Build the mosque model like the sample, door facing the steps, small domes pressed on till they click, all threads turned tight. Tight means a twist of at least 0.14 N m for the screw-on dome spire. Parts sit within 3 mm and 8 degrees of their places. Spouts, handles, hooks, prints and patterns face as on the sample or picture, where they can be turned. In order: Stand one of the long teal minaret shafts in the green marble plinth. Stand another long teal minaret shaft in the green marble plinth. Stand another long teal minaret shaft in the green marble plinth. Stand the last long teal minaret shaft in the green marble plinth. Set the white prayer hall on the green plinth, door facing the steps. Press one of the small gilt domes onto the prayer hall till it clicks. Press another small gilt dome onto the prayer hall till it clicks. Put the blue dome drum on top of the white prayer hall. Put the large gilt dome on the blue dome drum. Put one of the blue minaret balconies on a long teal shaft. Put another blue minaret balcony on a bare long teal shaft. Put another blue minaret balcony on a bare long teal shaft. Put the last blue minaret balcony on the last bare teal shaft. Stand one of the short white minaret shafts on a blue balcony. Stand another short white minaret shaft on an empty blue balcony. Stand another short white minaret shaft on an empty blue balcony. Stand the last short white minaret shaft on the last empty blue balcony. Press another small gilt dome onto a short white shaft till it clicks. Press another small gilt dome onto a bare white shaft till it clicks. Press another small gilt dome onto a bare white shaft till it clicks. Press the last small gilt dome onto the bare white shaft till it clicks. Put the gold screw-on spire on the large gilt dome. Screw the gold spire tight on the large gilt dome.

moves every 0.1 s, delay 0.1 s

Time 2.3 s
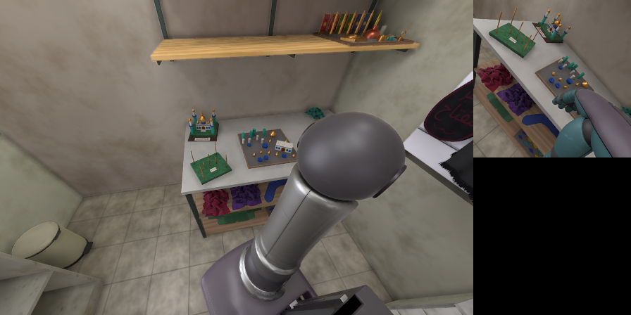C545 R575629350500600500453500588096t515488623i521606624m504606625r487607622l472604602e531532282

hold
B502496500
B506487500
B511474500
B516462500
B521452500
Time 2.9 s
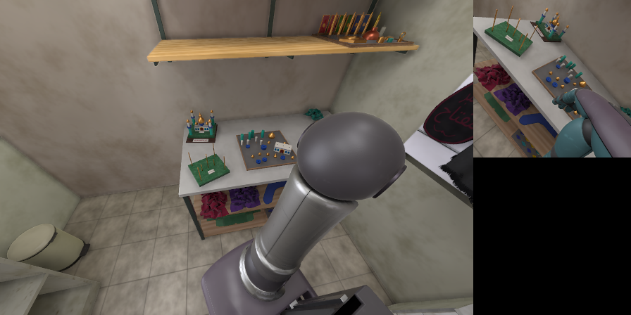C545 R575628352500600500453500588096t515488623i521606624m504606625r487607622l472604602e531531284

B524445500
R500500501 B525442500
B525442500
B524445500
B521451500
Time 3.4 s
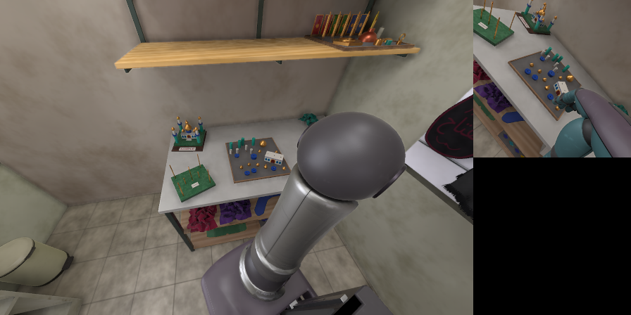C545 R575627353500600500453500588096t515488623i521606624m504606625r487607622l472604602e529530282

B517460500
B513471500
B507483500
hold
hold
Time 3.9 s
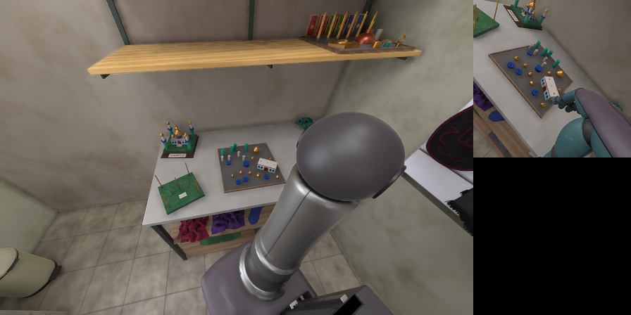C546 R572630348500600500453500588096t515488623i521606624m504606625r487607622l472604602e528532280

hold
hold
hold
hold
hold
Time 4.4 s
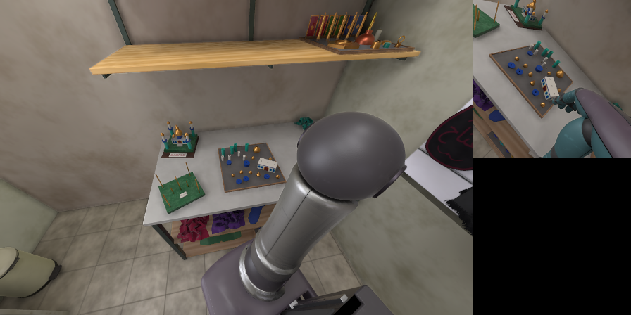C545 R573629350500600500453500588096t515488623i521606624m504606625r487607622l472604602e530532282

hold
R500501500
R500506500e500506500
R500514500e500514500
R500523499e500522500
R500530499e502527501
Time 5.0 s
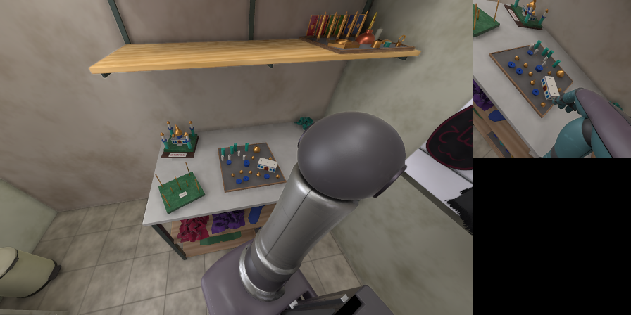C545 R576630349500600500453500588096t515488623i521606624m504606625r487607622l472604602e532533282

R500533499e502529502
R500532500e501529501
R500530500e500529500
R500529500e500529500
R500529500e500529500
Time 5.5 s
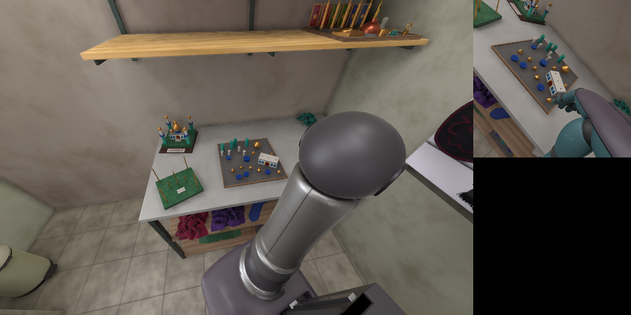C544 R573631352500600500453500588096t515488623i521606624m504606625r487607622l472604602e530533285

R499528500e500529500
R499528500e499528500
R499527499e499528499
R500524499e498528498
R500517499e497524497
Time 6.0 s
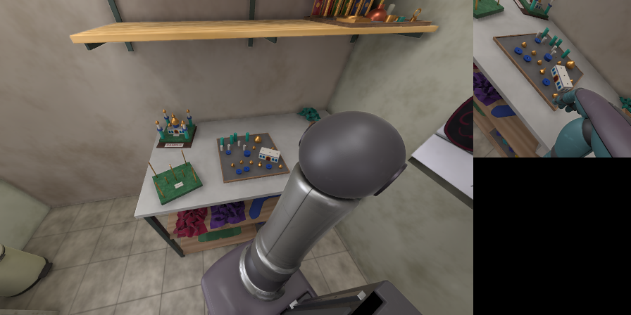C545 R573632351500600500453500588096t515488623i521606624m504606625r487607622l472604602e530534283

R500509500
hold
R500501500
hold
hold
hold
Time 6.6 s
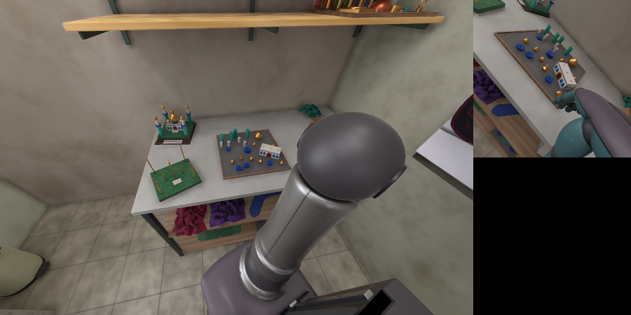C545 R575631350500600500453500588096t515488623i521606624m504606625r487607622l472604602e532534282

Ri501500500r500495501
Rm501500500r500472499l501485506
Ri502500500m502500500r501440477l505454502
Rr502441452l507437478
Rr505466447l506452454
Rr503492467l504481457
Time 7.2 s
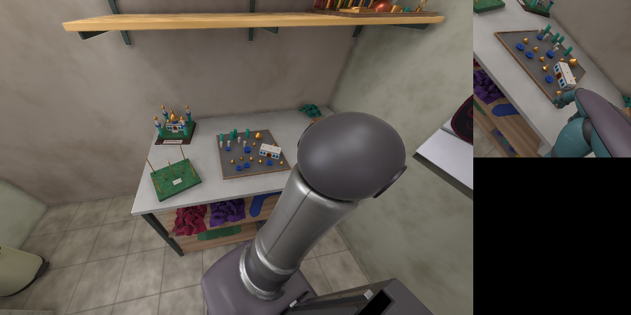C545 R575631350500600500453500588096t515488623i523605624m506606625r490542588l476547595e532534282

Rr500499492
Rr500500498l501500495
R497499502t500509501i501488501m500491500r499500498l501500498
R490495509t500512501i501485501m500488500
R480493519t500513501i500487500m500488500l500501498
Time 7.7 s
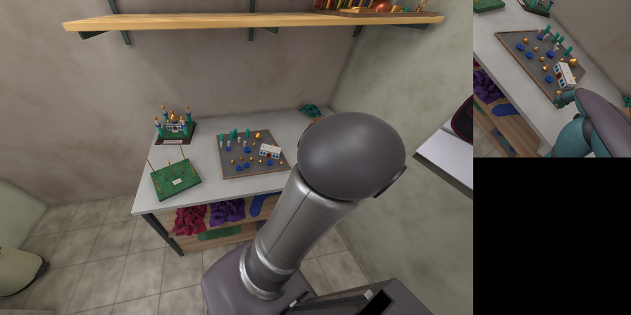C545 R575631350500600500453500588092t515492624i524598626m506602625r490540567l479538561e531534282

R468495531t500512500i500489500m500488500
R458499541500501500500t500513500i500488500m500488500
R451503547t500512500i500487500m500488500
R448504550t500512500i500488500m501488500
R447505551501501500500t500511500i500490500m501488500
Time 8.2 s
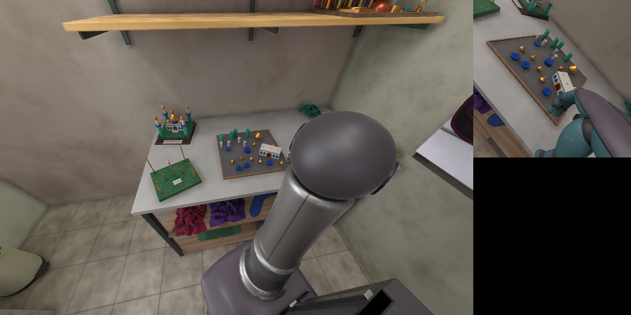C545 R561630364500600499453500588053t515512624i524578625m506582625r490540566l479539560e530534283

R446504551501501500500t500510500i500495500m500489500
R446505551501502500500t500502500i500496500m500495500
R446505551t500503500m500497500
R446505551
R446504551501501500500t501509498i499495499m500495498r500500498l500500499
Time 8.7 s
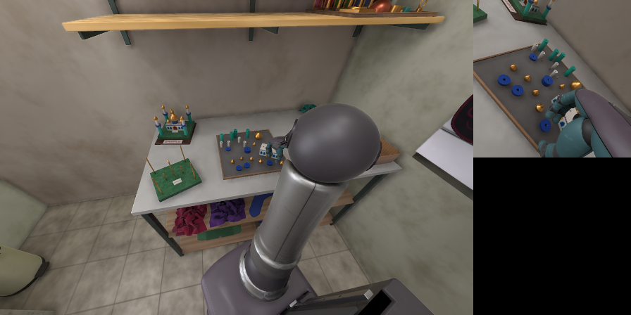C545 R540632385500600500455500589034t515521624i524570625m507571625r490540566l479539560e531535292

R446504551500502500500t500502500i500499500m500499500r500500499l500499500
R447504551i500501500l501500500
R447504551m500502501r500500501l500500501
R447505550501501500500
R446505550
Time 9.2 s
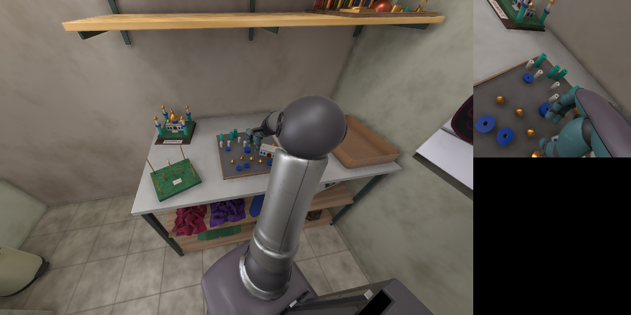C545 R520634403500600499456501590030t515524624i524569625m507569625r490540566l479539559e529539304

R446505550501502500500
R446504550
R447504550501502500500
R447504550
R448505548
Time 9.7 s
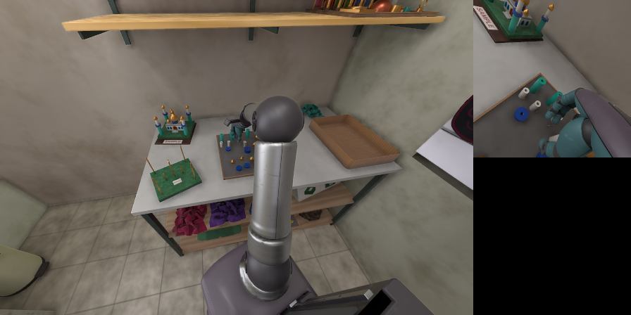C545 R497636426500600499458501591031t515524624i524570625m507570625r490540566l478539560e518549324

R452505544501501500500
R459507537
R469509528
R479510519
R489507511
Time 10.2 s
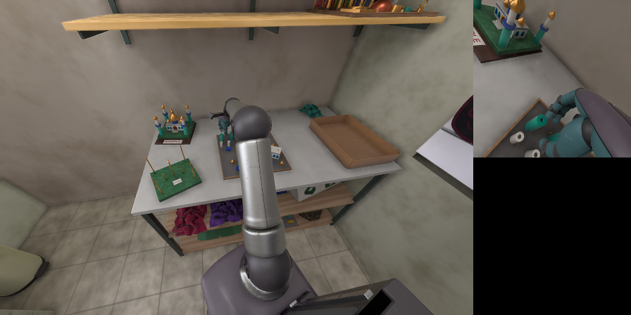C545 R480639441500600499459501591031t515524624i524570625m507570625r490540566l478539560e508560335

hold
R499501501
hold
hold
hold
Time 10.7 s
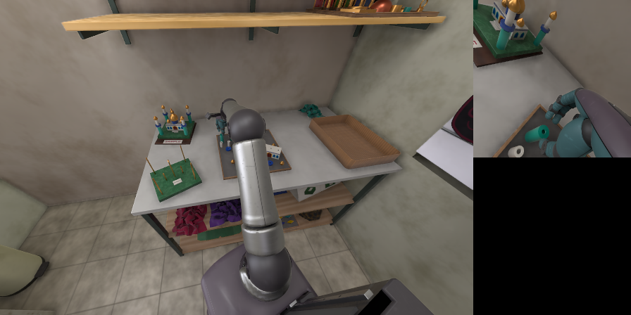C545 R478641443500600500459500591031t515524624i524570625m507570625r490540566l478539560e507562337

hold
R501499498
R501498498
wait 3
R500504499
R500508499
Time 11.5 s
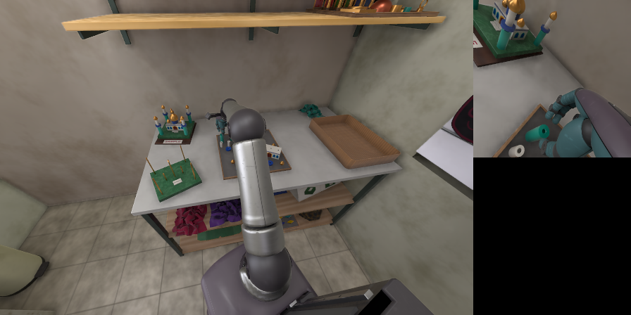C545 R478641443500600500459500591031t515524624i524570625m507570625r490540566l478539560e508561336

R500513499
R500513499
R501512499
R501509499
hold
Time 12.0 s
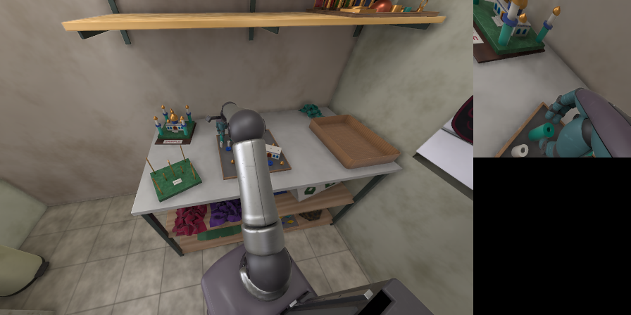C545 R478645443500600500459500591031t515524624i524570625m507570625r490540566l478539560e508563338

R500503499
hold
hold
hold
hold
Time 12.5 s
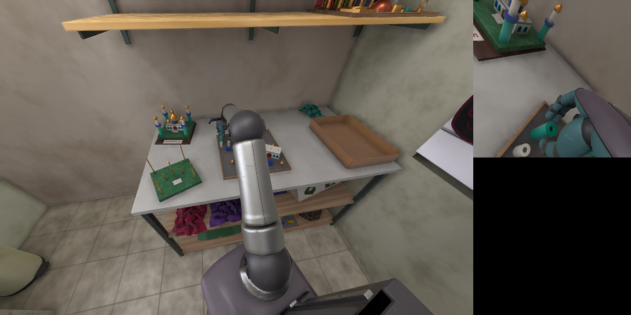C545 R478647443500600500459500591031t515524624i524570625m507570625r490540566l478539560e508563338

Rt500506500i500495500m500495500
hold
Ri500495500m500495500
Rt500505500i500495500m500495500
Rt500504500i500495500m500495500
Rt500499500i500495500m500499500
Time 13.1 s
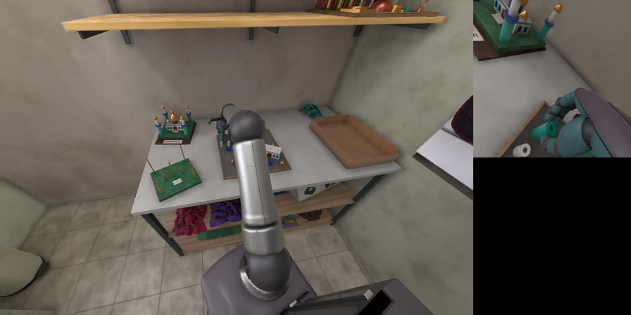C545 R478647443500600500459500591018t515530625i524563626m507563626r490540566l478539560e508563338

Rt500504499i500499500m500498499
Rt501512496i499497498m499495497r500501498l501500498
Rt502518495i499495498m499493497r500500497
Rt501513496i499495498m500494498l501501497
R500492499r500500497
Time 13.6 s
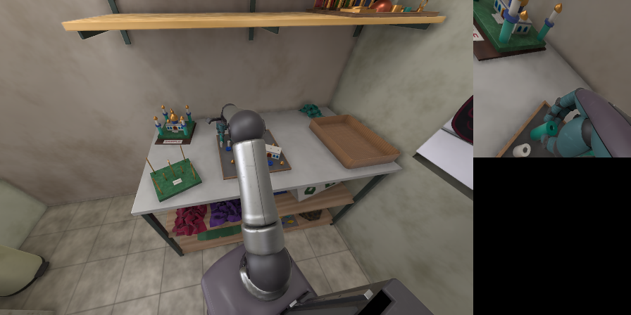C545 R478647443500600500459500591016t516532624i524562625m506563625r490540564l479539558e508563338

R499481498i499494498r500500497l501500497
R491470491m500493497r500500497l500500498
R478462480500499501500t501513496i499493498r500500497l500500498
R465461469500498500500t501514496m499492497r500501497l500500498
R456463462500497500500t501516496i499492498m499492497l500501498
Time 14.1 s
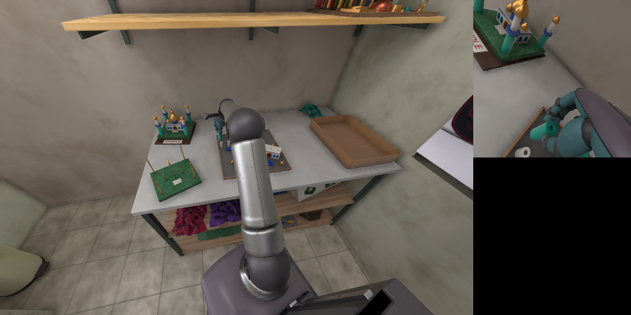C545 R474638440500600500459500591016t515531624i524562625m507563625r490540560l479540555e506560335

R451465458500497500500t501517495m499491497r500501497l500501498
R449466457500496500500l500501498
R449467456500496500500i498492497r500501498l500501498
R449467455500496500500m500491496
R449467455500496500500
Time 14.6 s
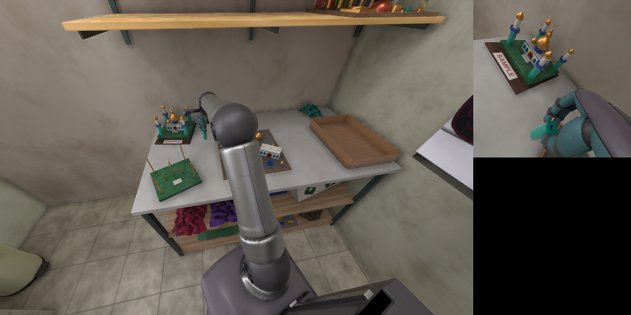C545 R453623422500600500454500589015t515532624i524562625m506563626r490542556l478541551e499549319

R449467456500496500500r499502499
R449467456499496500500
R449468456499496500500
R449467456500496500500
R449467455500496500500
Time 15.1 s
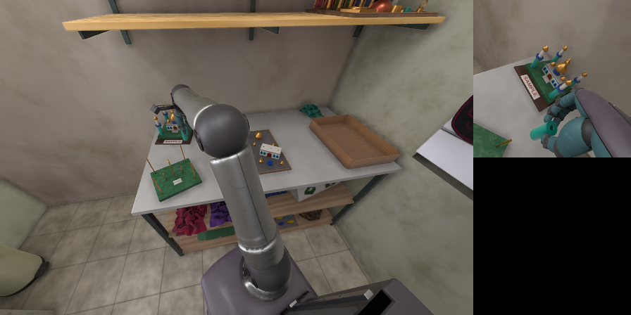C545 R434612406500600500450500586015t515532624i524562625m506562625r489543556l478542551e495545309

R449467455500496500500
R449468455500495500500
R449472455
R448477455500496500500
R451489457500497501500
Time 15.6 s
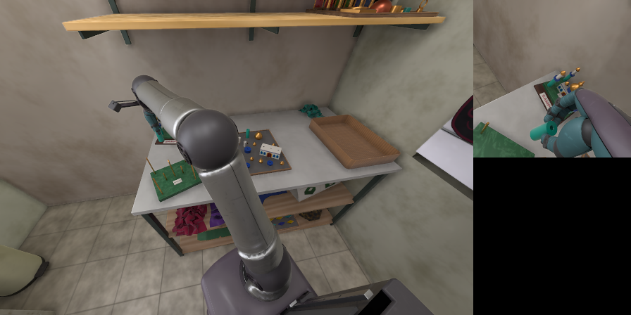C545 R413600389500600500445500583015t515532624i524562625m506562625r489543556l478542551e490543301

R457505462500497501500
R469518471
R481525482
R491523491
hold
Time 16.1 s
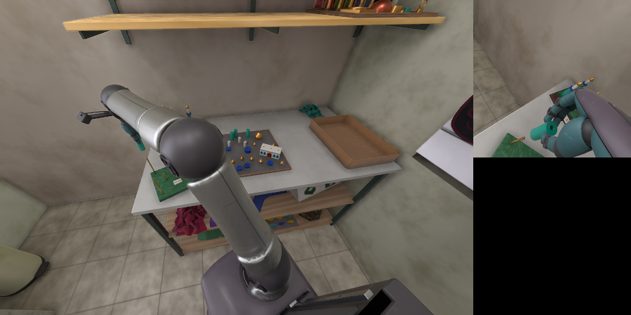C545 R399604376500600500442500582015t515532624i524562625m506562625r489543556l478542551e484545297

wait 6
R502499500
hold
hold
R502504500
R502510499
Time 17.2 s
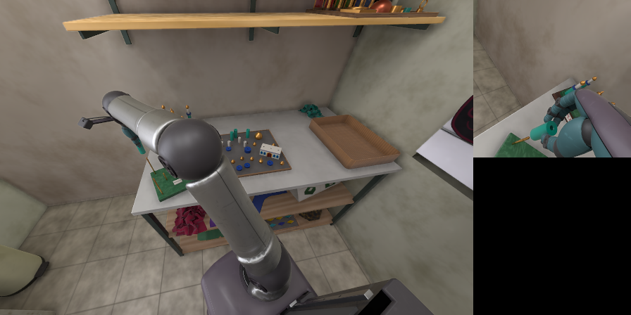C545 R398607376500600500442500582015t515532624i524562625m506562625r489543556l478542551e483545297

R503515499
R503517498500500499500
R502512499
hold
hold
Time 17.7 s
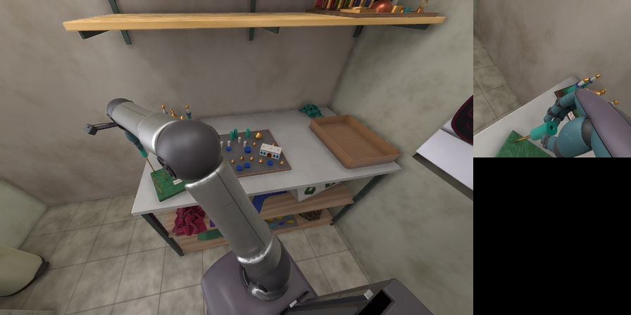C545 R398612376500600500442500582015t515532624i524562625m506562625r489543556l478542551e483545297

R502500499
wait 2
R501500499
R501502499
R501505499
R501507500501500500500
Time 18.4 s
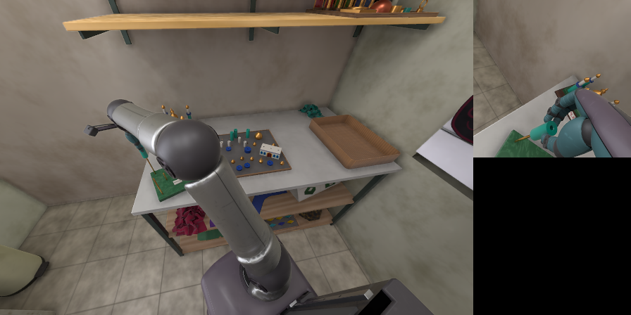C545 R399613376501600500442500582015t515532624i524562625m506562625r489543556l478542551e483545297

R501509500
R501512500
R502516499
R502520499
R502524499
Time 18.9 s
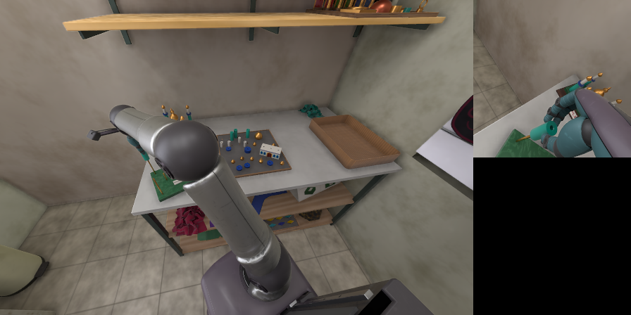C545 R398618376501600501442500582015t515532624i524562625m506562625r489543556l478542551e481546297

R502529500
R501532500
R501534500
R501533500
R502530499
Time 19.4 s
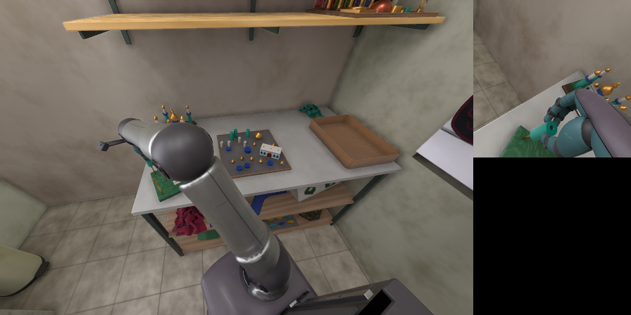C545 R398630376501600501442500582015t515532624i524562625m506562625r489543556l478542551e478548299

R502526499
R502523499
R501519500
R501516500
R501513500
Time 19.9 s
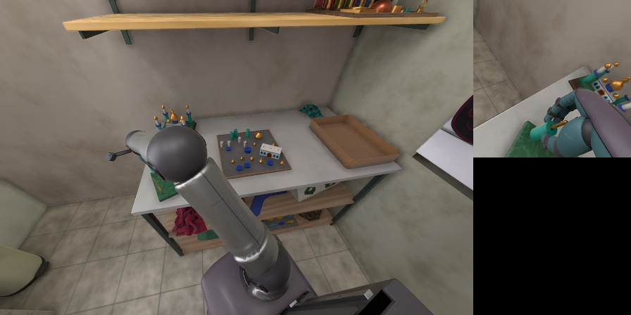C545 R399640376501600501442500582015t515532624i524562625m506562625r489543556l478542551e475551300

R502509499
hold
hold
R501500500
hold
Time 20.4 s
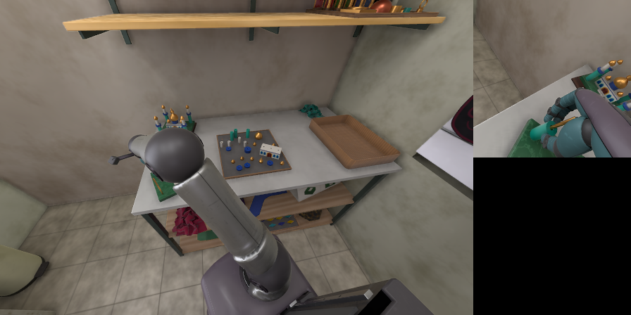C545 R399644376501600501442500582015t515532624i524562625m506562625r489543556l478542551e475551300

R501499500
hold
Rt500508498i499496499m500496499
Rt500501500i500499500m500499500
Rt500498500i500502500m500502500
Rt500496500i500504500m500504500
Rt500493500i500508500m500507500r500499502l500499501
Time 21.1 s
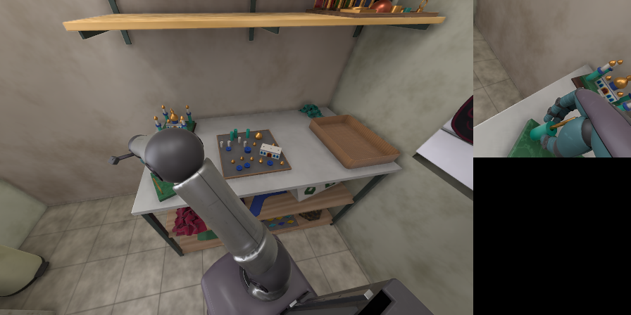C545 R399644376501600501442500582019t515529625i524563625m506564626r489543556l478542551e474551300

Ri500507500m500507500r501496503l500500503
Ri500504500m500504500r500499505l500499503
Rt500499500r500499504l501498506
Rm500499500r500500507
Rr500499505l500500503
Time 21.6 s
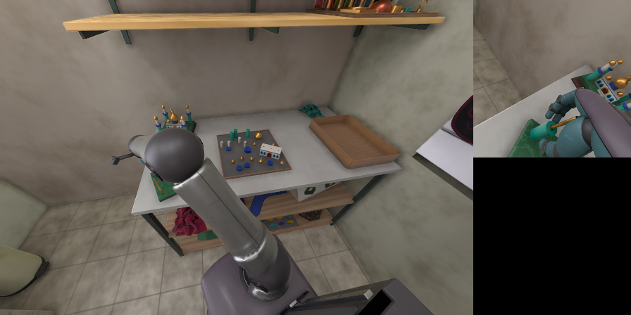C545 R399644376501600501442500582032t515523625i524570625m506571626r490541560l478540555e474551300

R501493499r500500504l501500502
R501481499
R501465500r500500501l501500501
R501449500l500500501
R506439503
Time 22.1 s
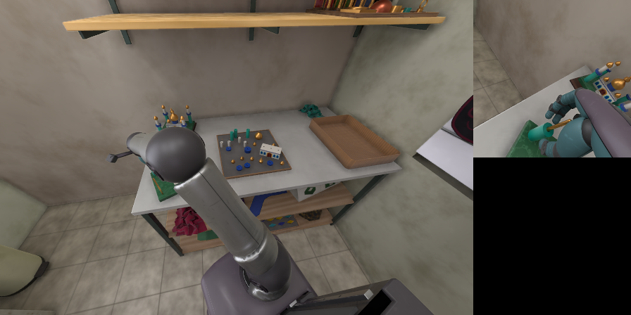C545 R399637376501600501442500582032t515523625i524570625m506570626r490540566l479539559e477549299

R512435508
R525444518
R539460528
R550479537
R556495542
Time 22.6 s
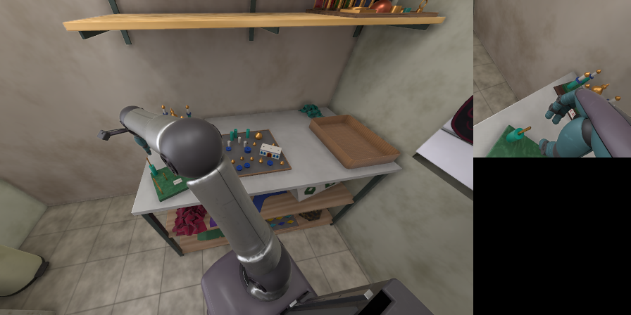C545 R404617380501600501442499582032t515523625i524570625m506570626r490540566l478539560e485545299

R558505544
R558512544499501501500
R559514543
R559516543
R559516543
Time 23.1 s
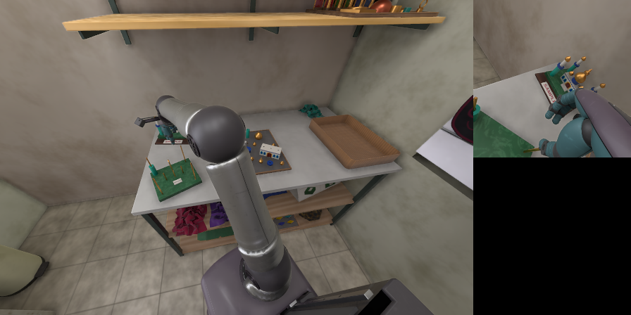C545 R426618397500600500443500582032t515523625i524570625m506570626r490540566l478539560e494544306

R559517544
R558516544
R558516544
R558516543500501500500e518514529
R558516543
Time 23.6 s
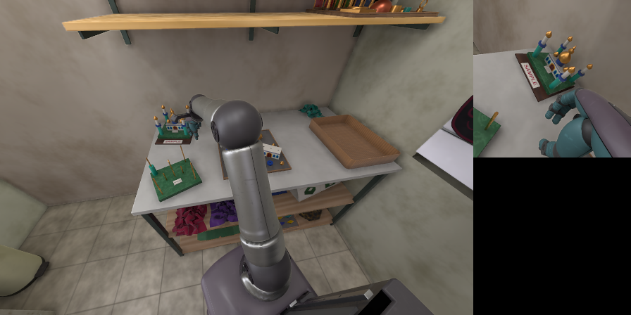C545 R451626417500600500443500582032t515523625i524570625m506570626r490540566l478539560e504548320

R558516543
R558517543
R558516543
R558516543
R555516541
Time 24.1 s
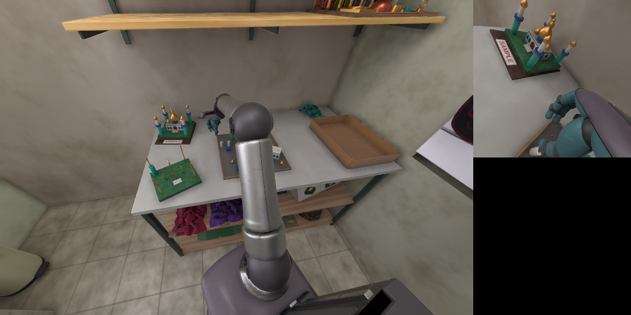C545 R474633434500600500444500583032t515523625i524570625m506570626r490540566l478539560e513556332

R550515538501501500500
R542514531
R533513524
R522510516
R512506508500500500500
